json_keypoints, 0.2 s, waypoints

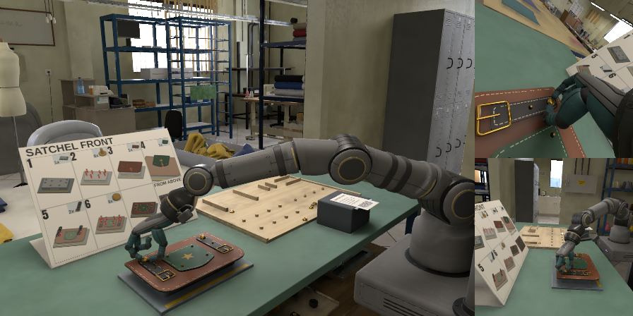R 489 525 41, -6 18 -98, 76 64 7, 8, tips 15 23 91, 15 51 92, 6 37 54. Base. Camera -171 876 450, 70 -67 -24, -69 -72 -1
{"arm": {"points": [496.7, 503.7, 159.1, 478.6, 516.3, 40.3, 500.3, 534.6, 42.3], "thumb": [15.0, 23.4, 90.8], "index": [15.4, 51.4, 92.0], "middle": [5.6, 37.4, 54.0]}, "base": [0.0, 0.0, 0.000]}

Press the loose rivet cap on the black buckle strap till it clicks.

{"arm": {"points": [497.3, 504.6, 161.4, 479.9, 516.9, 42.6, 500.3, 534.6, 44.5], "thumb": [15.0, 24.6, 90.8], "index": [15.4, 53.1, 92.0], "middle": [5.6, 36.4, 60.0]}, "base": [0.0, 0.1, 0.000]}
